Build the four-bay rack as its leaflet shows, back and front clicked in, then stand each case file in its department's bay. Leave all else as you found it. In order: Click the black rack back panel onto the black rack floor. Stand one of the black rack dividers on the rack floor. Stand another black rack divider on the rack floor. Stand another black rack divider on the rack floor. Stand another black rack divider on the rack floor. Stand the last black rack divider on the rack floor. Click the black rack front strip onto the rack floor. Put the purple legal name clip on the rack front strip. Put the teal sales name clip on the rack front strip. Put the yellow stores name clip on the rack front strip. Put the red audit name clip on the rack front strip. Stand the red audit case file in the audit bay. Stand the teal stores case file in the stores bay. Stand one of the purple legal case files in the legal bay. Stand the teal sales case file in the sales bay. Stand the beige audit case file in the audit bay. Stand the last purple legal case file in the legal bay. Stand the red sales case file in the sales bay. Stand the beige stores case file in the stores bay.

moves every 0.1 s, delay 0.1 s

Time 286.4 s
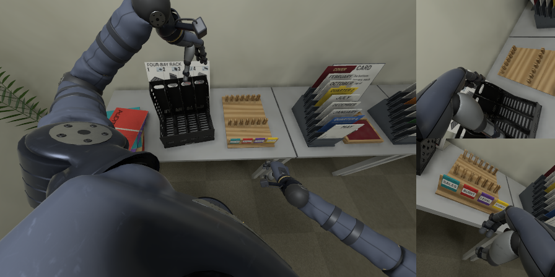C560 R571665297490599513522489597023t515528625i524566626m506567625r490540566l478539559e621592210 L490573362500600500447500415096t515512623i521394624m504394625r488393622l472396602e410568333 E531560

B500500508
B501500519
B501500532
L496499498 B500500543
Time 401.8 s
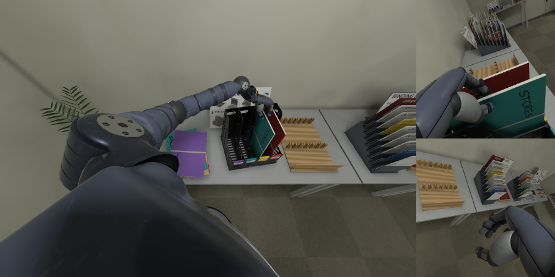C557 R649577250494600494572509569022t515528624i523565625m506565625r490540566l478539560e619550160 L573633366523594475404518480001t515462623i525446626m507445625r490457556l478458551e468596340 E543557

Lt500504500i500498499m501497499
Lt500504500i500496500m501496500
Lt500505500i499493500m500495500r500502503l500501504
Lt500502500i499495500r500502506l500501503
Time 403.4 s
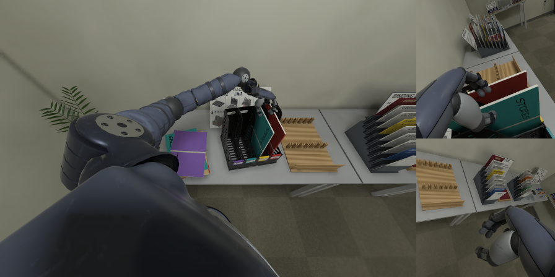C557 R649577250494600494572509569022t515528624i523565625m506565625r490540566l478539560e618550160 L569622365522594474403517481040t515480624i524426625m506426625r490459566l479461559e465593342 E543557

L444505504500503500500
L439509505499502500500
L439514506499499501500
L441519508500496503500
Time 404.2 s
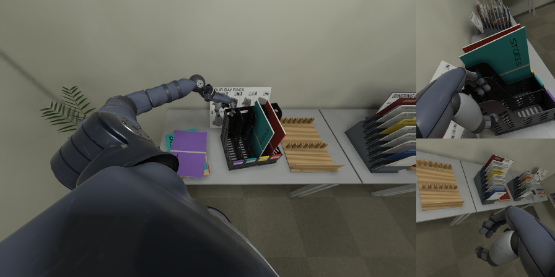C557 R649577250494600494572509569022t515528624i523565625m506565625r490540566l478539560e619550160 L521636373519596478406512469046t515484624i524423625m506423625r490459566l479461559e425587336 E543557

L455539517502480508500
L456538517502480507500
L458537517501481507500
L459537517500482507500
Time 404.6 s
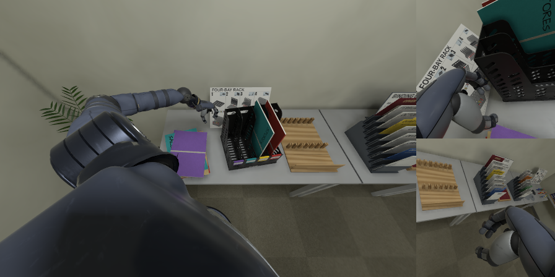C557 R649577250494600494572509569022t515528624i523565625m506565625r490540566l478539560e619550160 L502653381514598486418503443046t515484624i524423625m506423625r490459566l479461559e414582331 E543557

L458538517500482507500
L457539518499481508500
L456539518498480508500
L456539518499480507500
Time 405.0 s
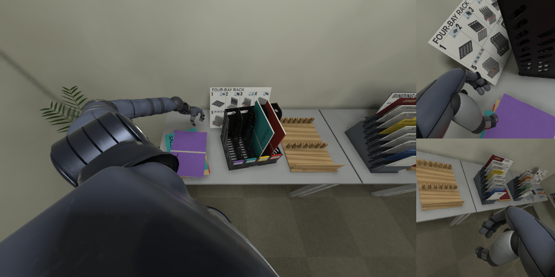C557 R649577250494600494572509569022t515528624i523565625m506565625r490540566l478539560e619550160 L483670389507599487438494422046t515484624i524423625m506423625r490459566l479461559e412584328 E543557

L460539517499482507500
L465538515499484507500
L476535511499489505500
L486533506500494503500
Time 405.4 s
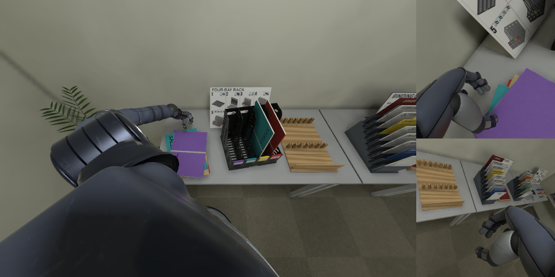C557 R649577250494600494572509569022t515528624i523565625m506565625r490540566l478539560e619550160 L466687396501599486461488409046t515484624i524423625m506423625r490459566l479461559e416592325 E543557

L494529503500497501500
L498525501
L500514501501499501500
hold
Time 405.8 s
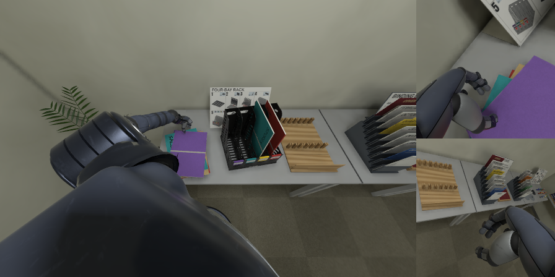C557 R649577250494600494572509569022t515528624i523565625m506565625r490540566l478539560e619550160 L463699397500599485465486407046t515484624i524423625m506423625r490459566l479461559e424600325 E543557

L500500500
hold
hold
hold
hold
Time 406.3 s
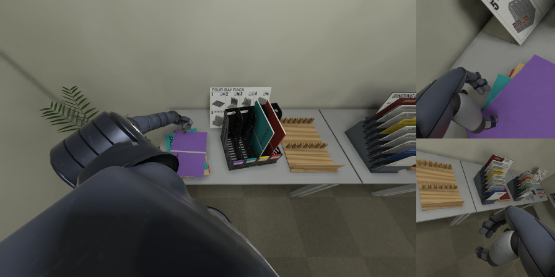C557 R649577250494600494572509569022t515528624i523565625m506565625r490540566l478539560e619550160 L463699397500599486465487407046t515484624i524423625m506423625r490459566l479461559e425601324 E543557

L500501501
hold
L500500500
hold
hold
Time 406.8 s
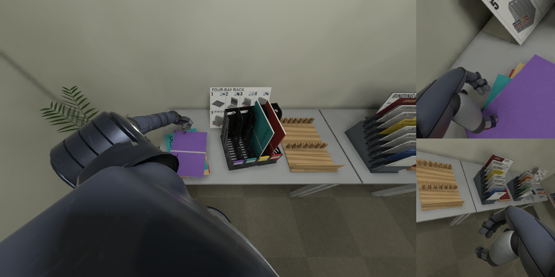C557 R649577250494600494572509569022t515528624i523565625m506565625r490540566l478539560e619550160 L463699397500599486465487407046t515484624i524423625m506423625r490459566l479461559e426601325 E543557

L499507500
L499514499
L500512495
L500506491500501500500
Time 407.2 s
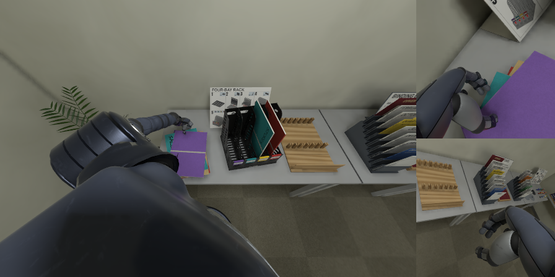C557 R649577250494600494572509569022t515528624i523565625m506565625r490540566l478539560e619550160 L463703397500599486465487407046t515484624i524423625m506423625r490459566l479461559e428603324 E543557

L500503487
L500501484500500500500
L500500476
L501501468
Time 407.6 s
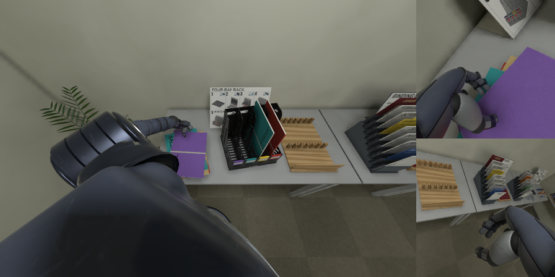C557 R649577250494600494572509569022t515528624i523565625m506565625r490540566l478539560e619550160 L463704391500599486465487407047t515484624i524421625m506423625r490459566l479461559e425603322 E543557

L501501464
L501500464i500503500
L501496472
L501492480t500496500i500505500m500504500
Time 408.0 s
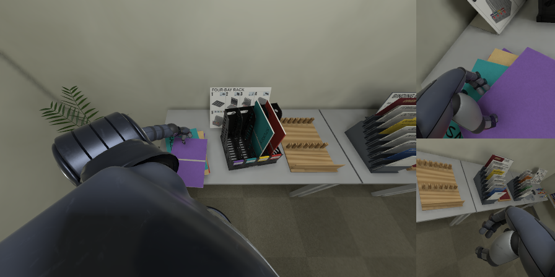C557 R649577250494600494572509569022t515528624i523565625m506565625r490540566l478539560e619550160 L463704377500599486465487407047t515484624i524421625m506423625r490459566l479461559e416603313 E543557

L501485487500504502500t500490500i500499500m500505500
L501480490501508504500i500498500
L502484483502514507500t500497500i500497500m500505500
L502493473503521509500t500498500m500505500
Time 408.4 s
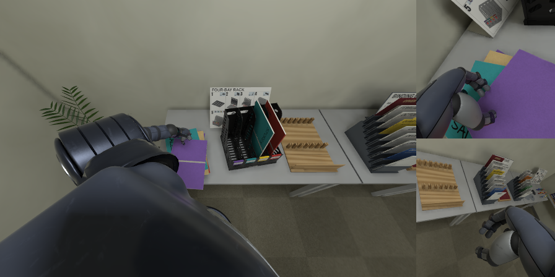C557 R649577250494600494572509569022t515528624i523565625m506565625r490540566l478539560e619550160 L464697370494599488458487410035t515475624i524422625m506428625r490459566l479461559e409600309 E543557

L502498467504525511500t500502500i500501500m500499500
L503498465505526512500t501494499i500504500m500501499r500500499l500500499
L503498465505526512500t500499500i500503500m500502500r500501500l500501500
L503498464504526512500t500498500i500505500
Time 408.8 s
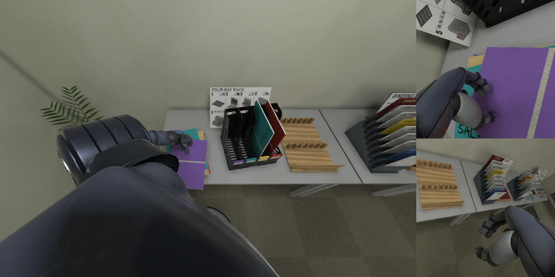C557 R649577250494600494572509569022t515528624i523565625m506565625r490540566l478539560e619550160 L464695357475597501430483431032t515474624i524424625m506430625r490459566l479461559e405595308 E543557

L502498464504526513500t500501501i500505500l500500501
L501499465505526513500i500505500
L502499464505527512500i500505500
L502498463504527512500t501493498i500503499m500503499r500499499l500500499e498496502
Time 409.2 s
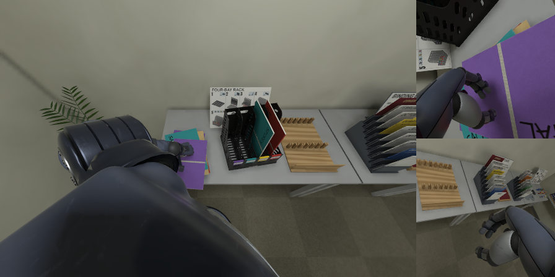C557 R649577250494600494572509569022t515528624i523565625m506565625r490540566l478539560e619550160 L464694342461590521412471461028t515474624i524430625m506433625r490460566l479461560e402593307 E543557

L501498464504526512500t501485496i499507499m500507498r500500497l501500497e499498502
L500499465505526512500t500501500i500501500m500499500r500499500l501500500e500501498
L500499464505526512500m500497501r500500501l500500501
L500499464505526512500
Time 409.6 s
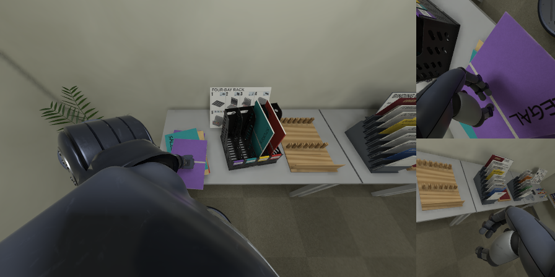C557 R649577250494600494572509569022t515528624i523565625m506565625r490540566l478539560e619550160 L464693327459579545410456495017t516467623i523434625m506436624r490460565l479461559e401592306 E543557

L500499464505526513500
L500499464504526513500
L500499465504526512500
L499499465505526512500
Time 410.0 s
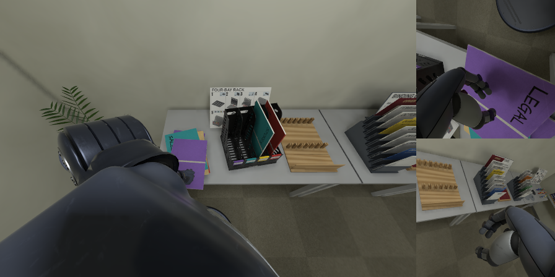C557 R649577250494600494572509569022t515528624i523565625m506565625r490540566l478539560e619550160 L464692312467568565425439525026t515474624i524433625m506433625r490460566l478461560e402595304 E543557

L499498465505526512500
L499498465505526512500
L498499465505526513500
L498500467505525513500
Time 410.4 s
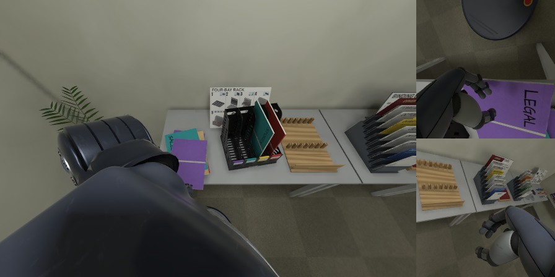C557 R649577250494600494572509569022t515528624i523565625m506565625r490540566l478539560e619550160 L465691297485557580451425545026t515474624i524433625m506433625r490460566l478461560e403599299 E543557

L498503475504523511500
L498506483503520509500
L498511490503516508500
L497514495502514507500
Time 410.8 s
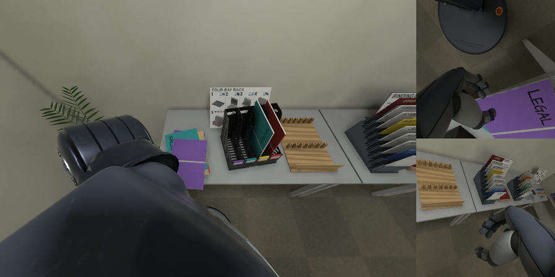C557 R649577250494600494572509569022t515528624i523565625m506565625r490540566l478539560e619550160 L464693287505551586481416551026t515474624i524433625m506433625r490460566l478461560e405603295 E543557

L497517500502513506500
L498519502502513506500
L498520502502513506500
L497520502502513506500
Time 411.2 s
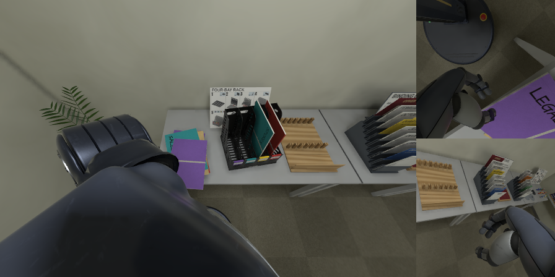C557 R649577250494600494572509569022t515528624i523565625m506565625r490540566l478539560e619550160 L464700287517549585499413550026t515474624i524433625m506433625r490460566l478461560e408607294 E543557

L497518502502513506500
L498515502502511505500
L499509502501506503500
hold
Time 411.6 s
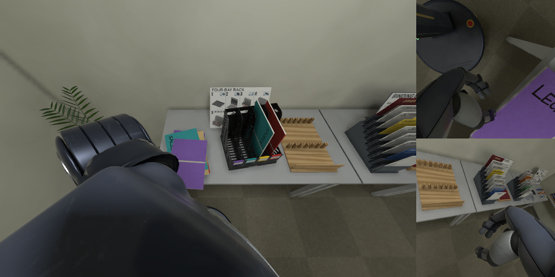C557 R649577250494600494572509569022t515528624i523565625m506565625r490540566l478539560e619550160 L463708288528548583515412545026t515474624i524433625m506433625r490460566l478461560e412609294 E543557

hold
hold
L500500508
L500500516
L500500519
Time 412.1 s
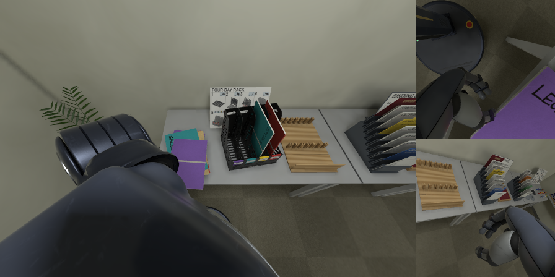C557 R649577250494600494572509569022t515528624i523565625m506565625r490540566l478539560e619550160 L463708289528548583515412545026t515474624i524433625m506433625r490460566l478461560e412609295 E543557

L500500519
L500500518
L500500516t500496500i500503500m500504500
L501500510t500495500i500504500m500505500
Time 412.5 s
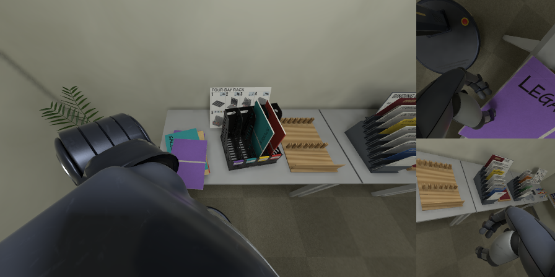C557 R649577250494600494572509569022t515528624i523565625m506565625r490540566l478539560e619550160 L463708297528548583515412546026t515474624i524433625m506433625r490460566l478461560e412607299 E543557

Li500504500m500505500
L500500500t500496500i500504500m500505500
Lt500497500i500504500m500505500
Lt500497500i500504500m500505500
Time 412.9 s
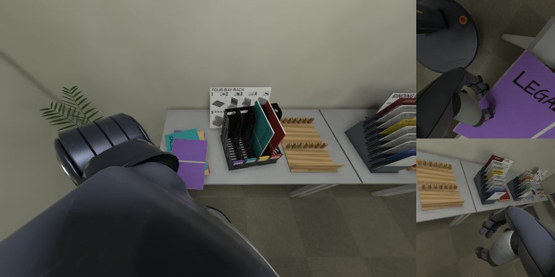C557 R649577250494600494572509569022t515528624i523565625m506565625r490540566l478539560e619550160 L464708300528548583515412546016t515469624i524437625m506438625r490460566l478461560e412607301 E543557

Lt500496500i500505500m500505500
Lt500496500i500505500m500505500
Lt500496500i500505500m500505500
Lt500501500i500505500m500500499
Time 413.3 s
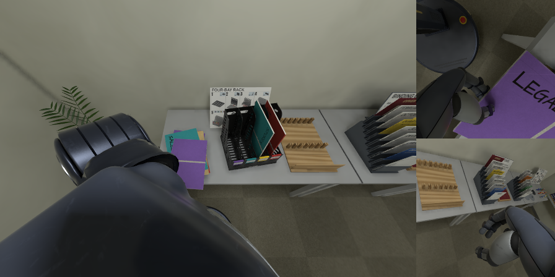C557 R649577250494600494572509569022t515528624i523565625m506565625r490540566l478539560e619550160 L464708300528548583515412546007t515465624i524443625m506444626r490460566l478461560e412607301 E543557

Lt500495498i499502499m500503498
Lt501485495i498506497m499507496r500500498l501500498
Lt502476490i498510495m499511494r500500497
Lt503475490i498511495m499513494l501500497
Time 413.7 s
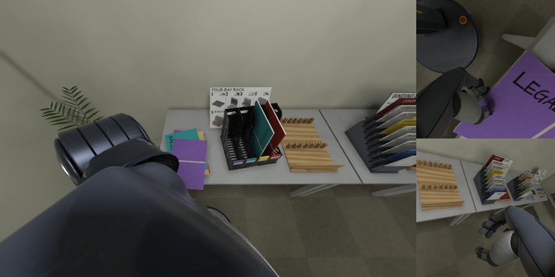C557 R649577250494600494572509569022t515528624i523565625m506565625r490540566l478539560e619550160 L464708300528548583515412545004t515464624i523444625m506445625r490460566l479461560e412607301 E543557

Lt503477490r500500497l501500497
Lr500500497
Ll500500498
Lr500500497l500500498
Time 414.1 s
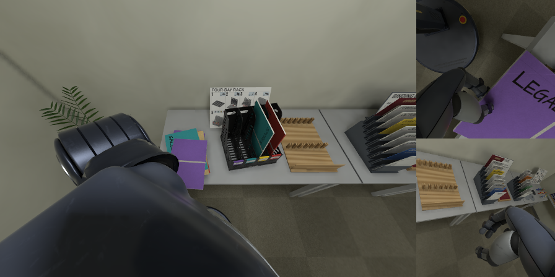C557 R649577250494600494572509569022t515528624i523565625m506565625r490540566l478539560e619550160 L464708300528548583515412545002t515462623i524445625m507445625r491460562l479461556e412607301 E543557

hold
Lm498513493r499500497l500499498
hold
L499498500
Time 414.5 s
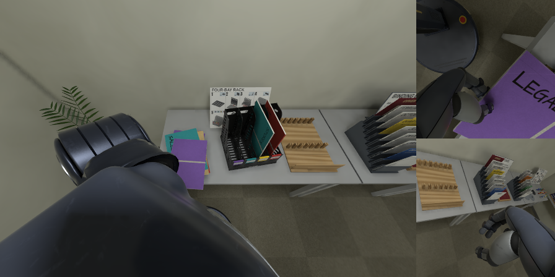C557 R649577250494600494572509569022t515528624i523565625m506565625r490540566l478539560e619550160 L464708300528548583515412545002t515462623i524445625m507445625r490460559l479460553e412607300 E543557

L500486502498500500500r500499498l500499498
L500472504496500499500
L500457506494499498500
L501446508493498497500r500498499l500499499
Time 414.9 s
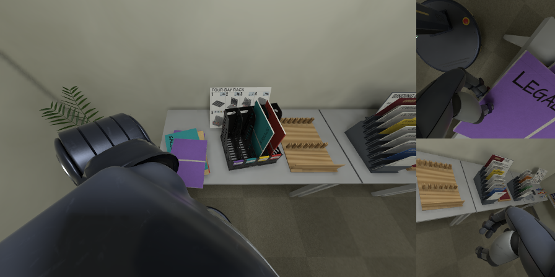C557 R649577250494600494572509569022t515528624i523565625m506565625r490540566l478539560e619550160 L464700301529551581514414549001t515462623i524445625m507445625r490459557l478459551e409603304 E543557

L507441512493496496500
L515442516492491496500
L528449522493484496500
L539456527494478496500
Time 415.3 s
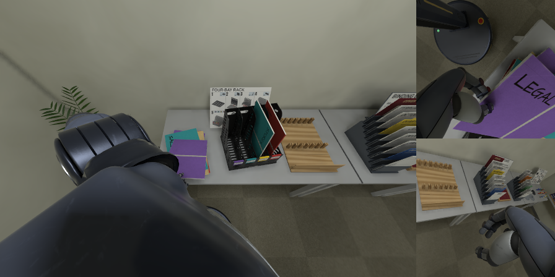C557 R649577250494600494572509569022t515528624i523565625m506565625r490540566l478539560e619550160 L468675306523559577504420560001t515462623i523446624m507446625r490458556l478458551e404587316 E543557

L545464530494474495500e519510515
L547469531494472495500
L549470532494472496500
L547470532493472496500
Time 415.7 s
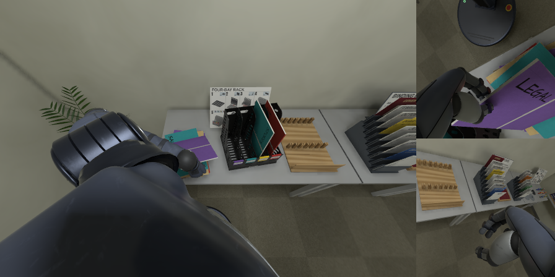C557 R649577250494600494572509569022t515528624i523565625m506565625r490540566l478539560e619550160 L487660319497566575474427563001t515462624i523447624m506446624r490458556l478458551e411589323 E543557

L542469532493472495500
L534469532494472494500
L519468532493473492500
L504467532493474489500
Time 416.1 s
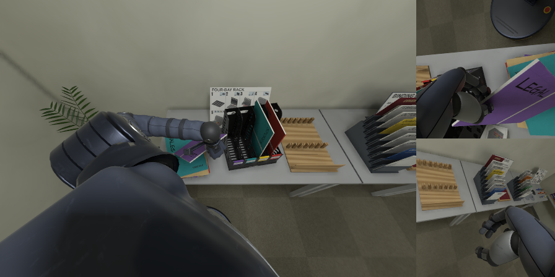C557 R649577250494600494572509569022t515528624i523565625m506565625r490540566l478539560e618550160 L502646332474575561443437553000t515462624i523447624m506446624r490458556l478458551e425598328 E543557

L489467532493475487500
L480466532493476485500t504477490i498507497m499510495
L482459531493477484500e462452500
L489452527494479484500
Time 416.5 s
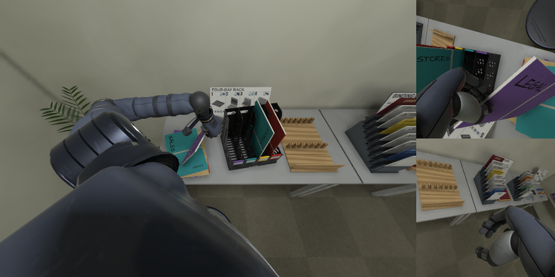C557 R649577250494600494572509569022t515528624i523565625m506565625r490540566l478539560e619550160 L498632346472587540416457533001t516463624i523447624m506447624r490458556l478458551e416585330 E543557

L503446518496484486500
L515441510498489489500
L522440505499492491500t501476490i499510497m499507497
L525442502499494491500
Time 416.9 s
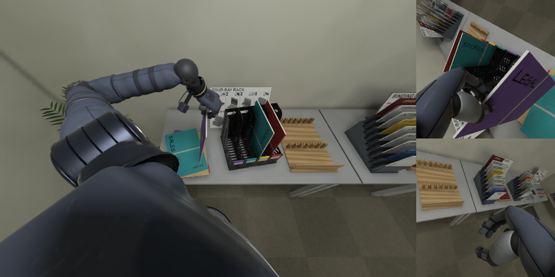C557 R649577250494600494572509569022t515528624i523565625m506565625r490540566l478539560e619550160 L501608352482594529404477515000t517462624i522446624m506448623r490458556l478458551e409570332 E543557

L525443501499495491500
L525442501499495492500
L525442500500495492500
L526441500500495491500t500477490
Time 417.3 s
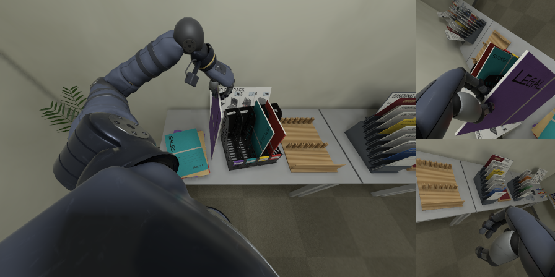C557 R649577250494600494572509569022t515528624i523565625m506565625r490540566l478539560e619550160 L512583353493596526401491507000t517462624i524446625m506448624r490458556l478458551e421573340 E543557

L526441500500495491500
L527443500500495491500
L532455500500493491500
L537469500500491492500
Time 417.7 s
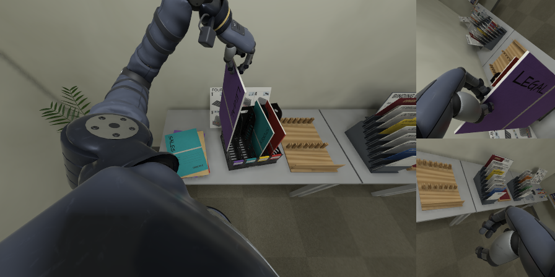C557 R649577250494600494572509569022t515528624i523565625m506565625r490540566l478539560e619550160 L524559353504597526400504499000t516462624i523446625m506447625r490458556l478458551e441569350 E543557

L535485500500491494500
L528498500501492496500
L515502500
L504500500
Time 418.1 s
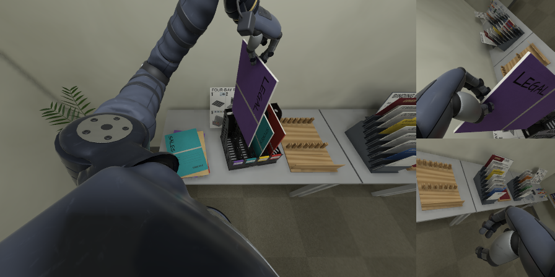C557 R649577250494600494572509569022t515528624i523565625m506565625r490540566l478539560e618550160 L538554353507596526402511487001t516462624i523446625m506447625r490458556l478458551e457566354 E543557

L499499499500500499500
hold
hold
L499500500501502499500
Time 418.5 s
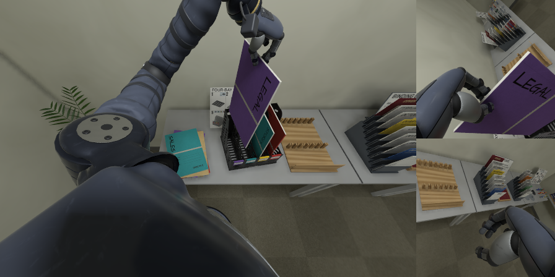C557 R649577250494600494572509569022t515528624i523565625m506565625r490540566l478539560e619550160 L539554353508596527402512486001t516462624i524446625m506447625r490458556l478458551e458567354 E543557

L499501500501503499500
L498500499501504499500
L497501499501504499500
L497508501500503499500
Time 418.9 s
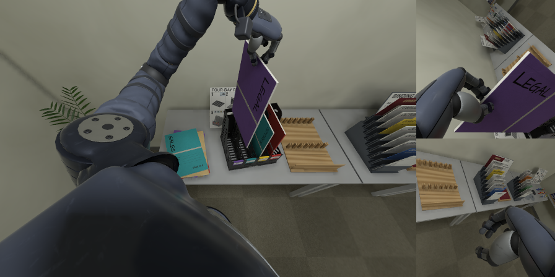C557 R649577250494600494572509569022t515528624i523565625m506565625r490540566l478539560e618550160 L538554353511596528401514491001t516462624i524446625m506447625r490458556l478458551e456568353 E543557

L498515503500502500500
L499525504
L499533505e483521491
L498539504t500477490
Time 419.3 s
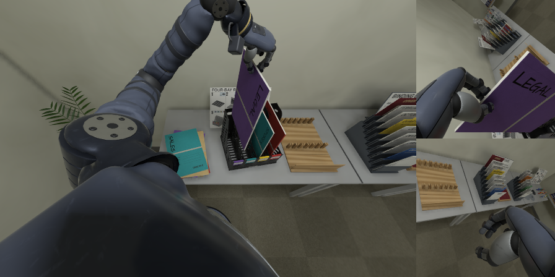C557 R649577250494600494572509569022t515528624i523565625m506565625r490540566l478539560e619550160 L538563354512595527401514494001t516462624i524446625m506447625r490458556l478458551e451572351 E543557

L497541503
L497542503
L497541504
L497533508
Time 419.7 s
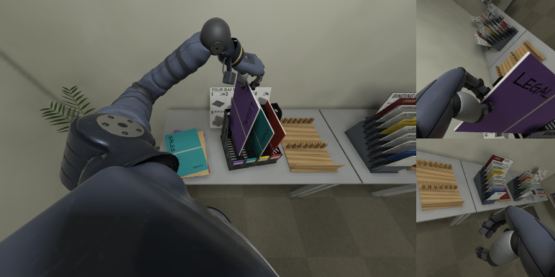C557 R649577250494600494572509569022t515528624i523565625m506565625r490540566l478539560e619550160 L537582356512595527401514494001t515462624i523446625m506446625r490458556l478458551e442581346 E543557

L497523511
L498520511
L498521508
L498523504
